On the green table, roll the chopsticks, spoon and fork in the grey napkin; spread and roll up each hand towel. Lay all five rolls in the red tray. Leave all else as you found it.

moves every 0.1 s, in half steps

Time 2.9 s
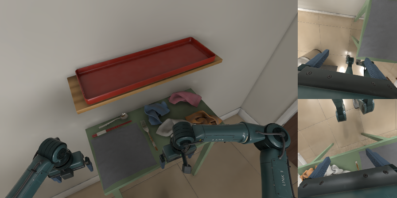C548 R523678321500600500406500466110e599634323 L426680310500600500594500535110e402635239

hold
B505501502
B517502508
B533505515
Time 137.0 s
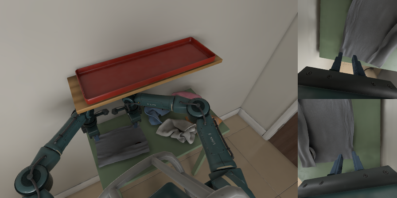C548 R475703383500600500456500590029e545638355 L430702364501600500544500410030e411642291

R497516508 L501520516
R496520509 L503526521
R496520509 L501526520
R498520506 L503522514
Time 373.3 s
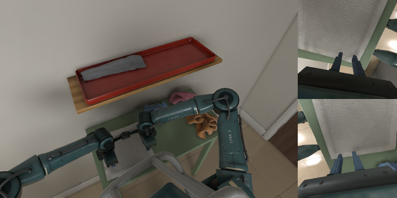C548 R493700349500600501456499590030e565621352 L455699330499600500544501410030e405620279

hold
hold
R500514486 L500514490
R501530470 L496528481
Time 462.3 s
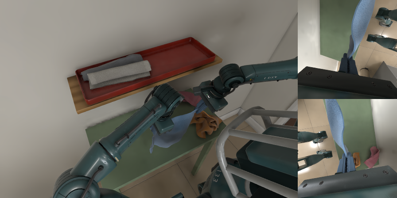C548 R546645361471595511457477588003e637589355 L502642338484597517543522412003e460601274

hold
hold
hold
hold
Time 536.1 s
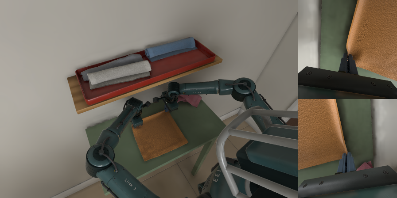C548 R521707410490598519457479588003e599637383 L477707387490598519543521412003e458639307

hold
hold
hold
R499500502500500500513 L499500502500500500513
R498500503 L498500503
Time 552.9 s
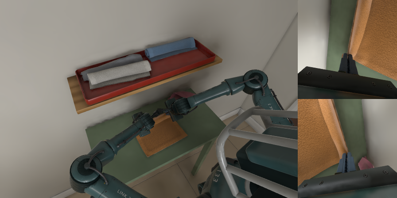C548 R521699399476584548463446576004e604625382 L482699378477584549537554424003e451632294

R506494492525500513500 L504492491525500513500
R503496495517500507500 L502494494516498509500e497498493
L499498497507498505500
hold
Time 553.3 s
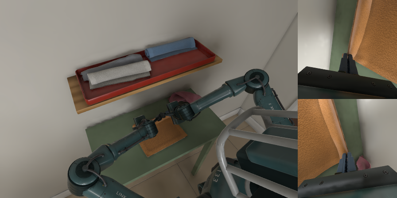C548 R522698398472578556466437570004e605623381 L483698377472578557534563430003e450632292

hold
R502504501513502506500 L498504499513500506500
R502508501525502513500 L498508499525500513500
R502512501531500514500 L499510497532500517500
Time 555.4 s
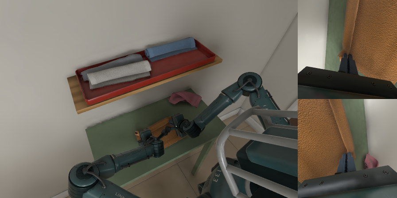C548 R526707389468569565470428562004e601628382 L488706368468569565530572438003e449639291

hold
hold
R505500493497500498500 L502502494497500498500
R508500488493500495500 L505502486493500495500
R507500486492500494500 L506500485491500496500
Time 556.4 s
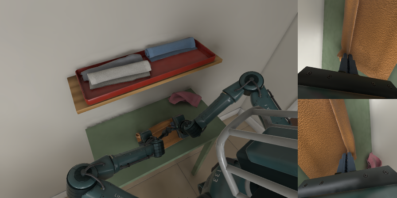C548 R528707386470574560467433566004e602627382 L489707364471574561532567433003e448638290

R501496498500500500510 L501498496500500500510
R503494495500500500515 L503494492500500500515
R506492492 L504494491
R505494489 L507494490
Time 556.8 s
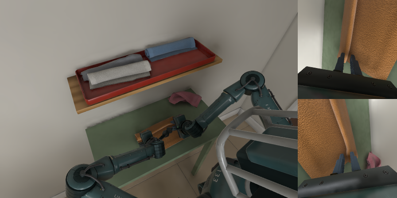C548 R529706385470574560467433566019e603626382 L490706363471574561532567433018e448638290

R505494486 L508494488
R506494487498500499507 L506492487498500499508
R510486482489500495500 L509486484489500495500
R511480476480500491500 L510480478480500491500e504468491
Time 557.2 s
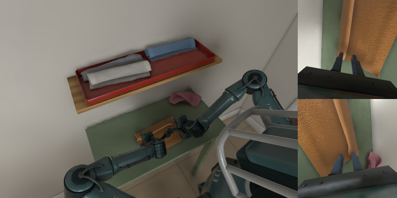C548 R531704381472578556466437570026e604625381 L491703359473578556534563430026e448636288

R513476475475500487500e519472494 L513476475475498487500
R513478475475500487506 L513476475475498487506
R511482476475500487500 L510484478473500486500
R511492476473500486500 L511492481473500486500
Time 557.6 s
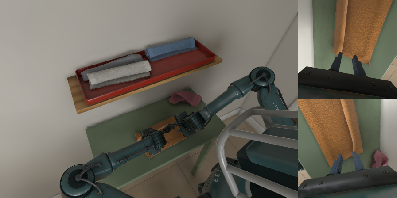C548 R533699376480589540461455580032e608620381 L494699354480590540539544420032e448630286

R510496478471500485500 L510496482471500485500
R511496476471500485500 L510496482471500485500
R511496476473500486500 L509496484473500486500
R510496478475500487500 L509496484475500487500
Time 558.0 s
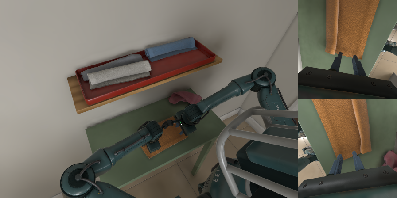C548 R536698370490597521457477587032e610622382 L496698350490597521543523413032e449629287

R506498487483500493500 L505498489484500491500
R503500495
R501500498498500499500
hold
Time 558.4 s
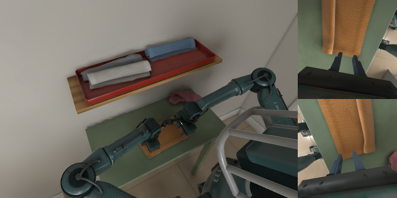C548 R536698369492599515457483589032e610623382 L496698350492598516543518412032e449629287

hold
R511540488487500494500 L524538483485500494500
R520572478475500487500 L544572467475500487500e512528542
R516562484481500489500 L534560475480500491500e507520529
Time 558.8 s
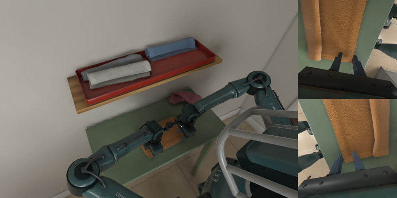C548 R539708366498600504456496590032e610628384 L502707345498600504544505410032e450632292

R506526495 L511526491
R499510497 L501510498
R500510500500500500494 L500510500500500500494
R499508502 L499508502
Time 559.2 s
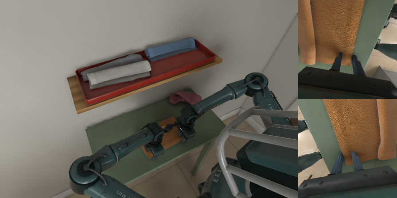C548 R539710366499600503456496590026e609631384 L502710345498600503544504410027e451634294

R499502502500500500492 L499504502500500500490
R499502504 L498504503
R499502504500500500494 L498504503498500499493
R499502504 L498504503
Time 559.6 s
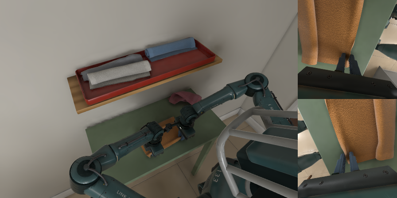C548 R539710367498600503456496590014e609631384 L502710346498600503544504410014e451634294

R498502503 L497504501
hold
L499504502500500500500
hold
R501504503
hold
R499502504498500499496 L497504501498500499496
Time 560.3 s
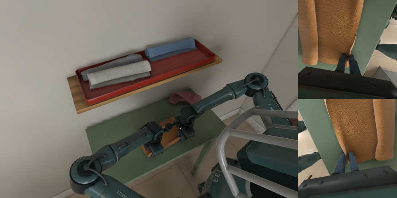C548 R538710367498600503456496590014e609631384 L502710346498600503544504410013e451634294

R498502506 L497504505497500498500
R498502506498500499496 L497504505497500498496
R501502503498500499497 L498504503498500499504
L497504501
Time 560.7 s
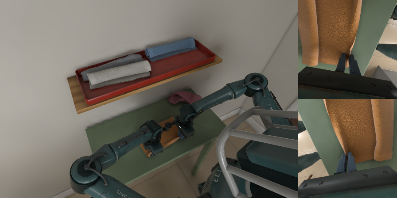C548 R538710368499600502456498590006e609632385 L502710347500600502544502410010e451634294

R500502500498500499497 L498504499500500500504
L498504499499500502504
L498504499499500502504
hold
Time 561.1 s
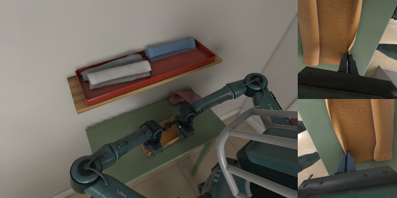C548 R538710368499600501456498590004e609632385 L502710347499600502544502410005e451634294

hold
R500504500500500500504
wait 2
R495482511506500502500 L494484508503500502500
R490460522511500505500 L489464519509500504500
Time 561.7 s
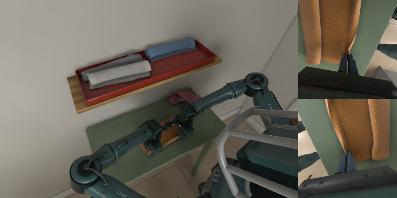C548 R537708369498600505456495590005e609631384 L501707348498600504544504410005e451634294

R487454530514500507500 L485454529516500509500
R486460531517500507500e504468491 L483458532518500510500
R485462533519502508500e502468489 L482462534518500510500e503476492
R485464533520502509500 L481462535520500509500e505478493
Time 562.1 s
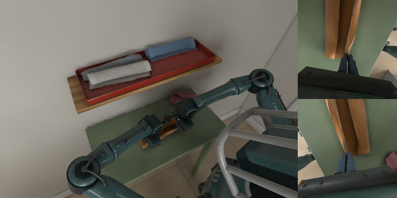C548 R534699376492598517457481588005e610625383 L497698355492598517543519412005e451629292

R483468535520500509500 L483466535520500509504e503482495
R483474535520500509500 L482474536519500511500
R482476536519500511500 L481476538519500511500
R482480536518500510500 L482480536518500510500
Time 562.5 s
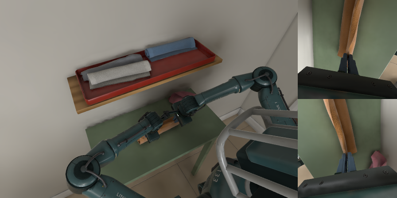C548 R530693384485594530459466585004e610621381 L494692363485594530541534415004e452626292

R483496539516500509500 L480496537516500509500
R481516542513500506500 L477516540514500507500
R481530542 L478530543
R481534538501500498500 L480534540498500499500
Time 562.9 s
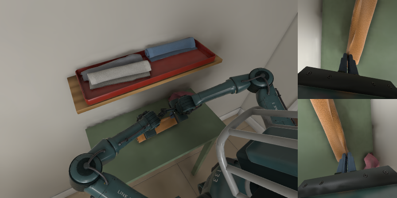C548 R526697392482591537460459582004e609623382 L489696372482591537540541418004e452628294

R485530529493500495500 L485532529491500496500
R491528520487500494500 L489528519487500494500
R493524517486500493500 L491524516487500494500
R493524517486500493500 L491524516486500493500
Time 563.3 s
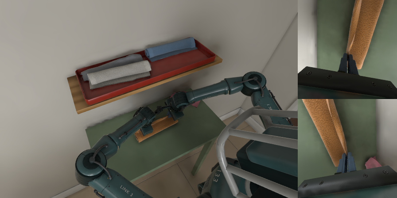C548 R524702397486595528458468585004e605628383 L487702376486595529541532415004e454632299

R492522519478500490500 L488522518478500490500e515510527
R492518519471500485500 L488520518470500487500e523512537
R494516515470500484500 L491518513469498486500
R497514508471500485500 L495516507471498485500
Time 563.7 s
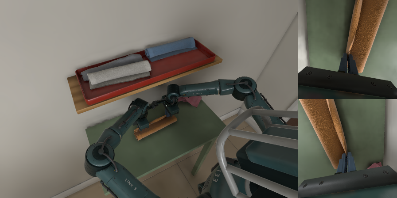C548 R522706400496600508456491590004e599635383 L485706380496600508544509411004e458636306

R501510503482500490500 L498508503482500490500
hold
L499500497499500502500
hold
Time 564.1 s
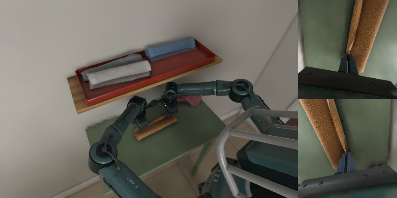C548 R522707400498600503456496590004e596638382 L485707380499600503544504410004e460637309

hold
hold
R501500503500500500510 L499502502500500500510
R499502504 L498502503
R499504504 L497502505
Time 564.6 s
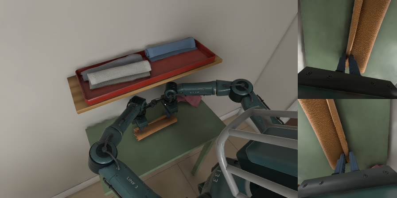C548 R522707401498600503456496590014e596638383 L485707380498600503544504410014e460638309

R497504505 L498502506
R493502510502500501500 L495502511502500501500
R491502516505500503500 L491502516505500503500
R491502520508500503500 L491502520507500505500
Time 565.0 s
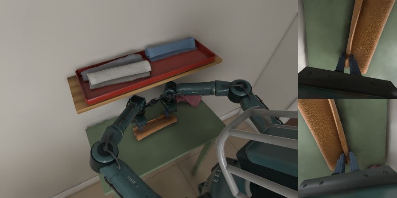C548 R521708403497600505456494590014e595639382 L484707383497600505544505410014e461638310

R489502524508500503504 L489502524508500503504
R484500530511500505500 L486500531513500506500
R482496534516500509513 L483496535516500509514
R488472521514500507500 L490472522514500507500e501480496
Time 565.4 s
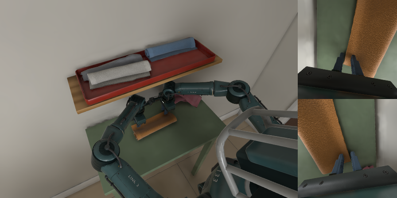C548 R518708408494599512457487589023e593639382 L481707388494599512544513411023e462639311

R500450500508500503523 L499450502508500503523e496468488
R514454473500500500500 L514456473498500499500e490470479
R524474451492500497500 L524474451493500495500
R531486441489500495500e529474503 L529486440489500495500
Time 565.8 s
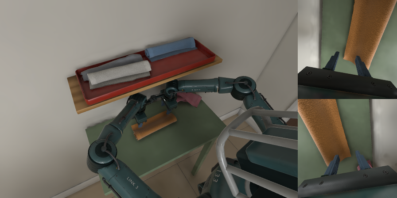C548 R519700406492599515457483589050e598633382 L482700386492599515543517411050e460633307

R527486443489500495500 L528486444489500495500
R518492464 L518490466
L506498487
hold
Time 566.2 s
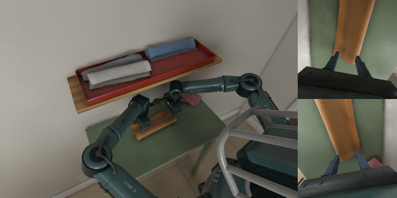C548 R524698397495599510456489589050e601630382 L487697376495599510544511411050e458631304

hold
R503524488489500495511 L505524486489500495512
R506546477480500491500 L511546474481500489500
R502548482486500493500 L506548480486500493500
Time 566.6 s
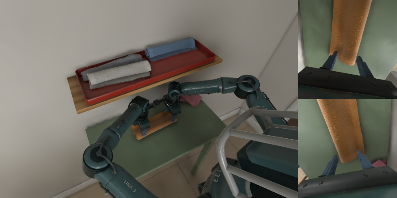C548 R525702394498600502456497590061e600634383 L488702373499600502544503410062e457634305

R500532493495500497500 L503534492
R501526498 L501526498
R502524501 L500524500
R500516500 L499514502
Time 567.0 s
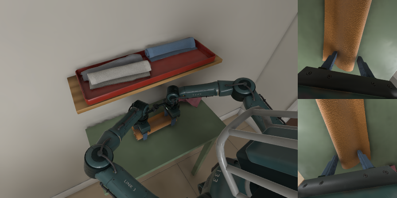C548 R525709393500600500456500590061e598637383 L488709373500600500544500410062e457638306

L500504500
hold
R500502500500500500493 L500502500498500499493
hold
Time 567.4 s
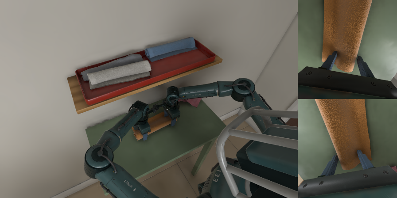C548 R525709393500600500456500590060e598638383 L488709373500600500544500410062e457638306

R500500500 L500500500500500500500
hold
hold
hold
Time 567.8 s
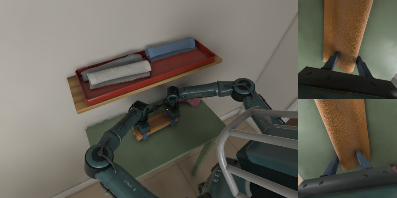C548 R525709393500600500456500590054e598638383 L488709373500600500544500410055e457638306

R500500500500500500493 L500500500500500500494
hold
hold
hold
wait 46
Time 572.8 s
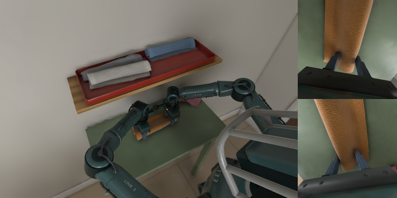C548 R525709393500600500456500590047e598637383 L488709373500600500544500410049e457638306

R500500500500500500494 L500498500500500500493
R500498500
R500496500500500500490 L500496500500500500490e502494501
R500496500 L498496499e501490498
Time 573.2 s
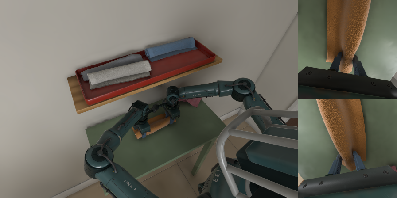C548 R525709393500600500456500590035e598637383 L488708373500600500544500410034e457637306

R500496500500500500494 L500496500500500500495
R500496500 L500496500
R502496501500500500493 L500496500500500500493
R502496501 L500496500
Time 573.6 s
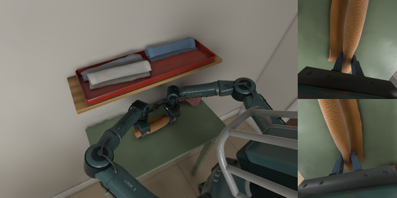C548 R525708393500600500456500590023e598637383 L488708373500600500544500410024e458636306

L500496500
R500498500
hold
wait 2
R500500500500500500497 L500500500500500500497
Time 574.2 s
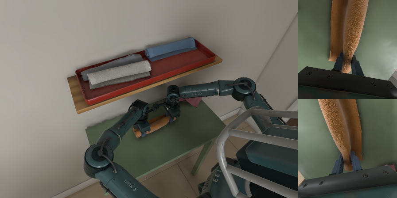C548 R525707393500600500456500590023e599637383 L488707373500600500544500410024e458636306

hold
R500498500500500500497 L500498500500500500497
hold
R500500500500500500497 L500500500500500500497
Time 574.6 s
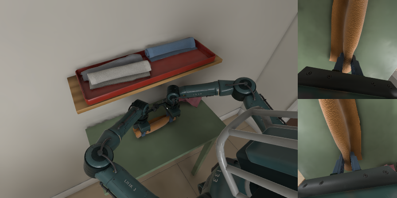C548 R525707393500600500456500590019e599636383 L488707373500600500544500410021e458636305

R500500500
R500500500500500500497
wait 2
R507478490503500502500 L505478493505500503500
R513456477509500504500 L510456485511500505500
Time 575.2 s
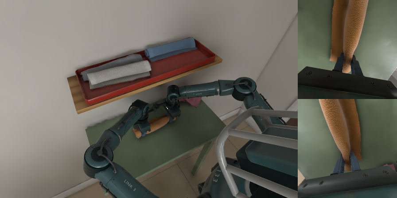C548 R525706393499600501456499590018e600635383 L489706372499600501544502410021e457635305

R519444472514500507500 L519444476513500506500
R523446470514500507500 L524446473513500506497
R526448472514500507500 L526448472514500507500
R528448470514500507497 L528446470514500507500e496462471
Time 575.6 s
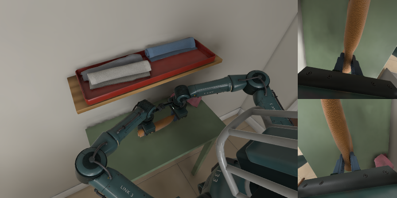C548 R530694386494599512457486589018e608626383 L493694366494599512543513411020e455628298

R531444473513500506500e540452488 L532444474513500506500e501460477
R537440474511500505500 L536440476511500505500e506464485
R539440476509500504497 L537438477509500504500e509464487
R539440476509500504500 L540440477509500504500e511462488
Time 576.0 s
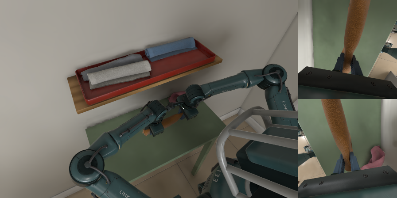C548 R538681381489597521457476587017e618616380 L501681361490597521543524413020e456620294

R539438476511500505500 L540440477511500505500
R537436477511500505500 L539436478511500505500
R538428487509500504500 L537426489509500504500
R537418499509500504500 L536416500509500504500
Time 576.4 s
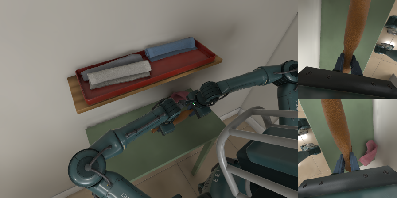C548 R546667376485595529458468585017e628609376 L509667357486595529542532415020e459612292

R537414503509500504500 L538412504508500506500e536452500
R537412503509500504500 L538412504508500506500e539450500
R537412503509500504497 L535412505509500504497e537456499
R535412505509500504500 L534412507509500504500e537460499
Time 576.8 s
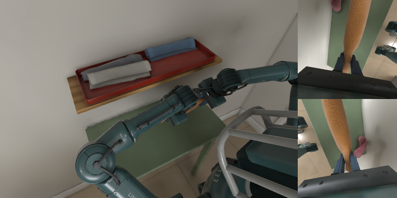C548 R553650377482592535459461583017e638604371 L516650357483592535540539417020e467602292

R531414511 L531414511e539464503
R528416519 L528414516502500501497
R524418521 L524416521
R523418523e506480480 L523416523500500500497
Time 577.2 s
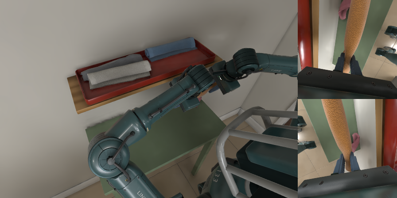C548 R560629380481591537460458582016e643602367 L523629360481591537540542418018e476595294

R524416521 L524416521
R524416521503502499500 L521416522
R514422529 L514422529502500501500e553476512
R506426538 L505426535504500501500e553480512
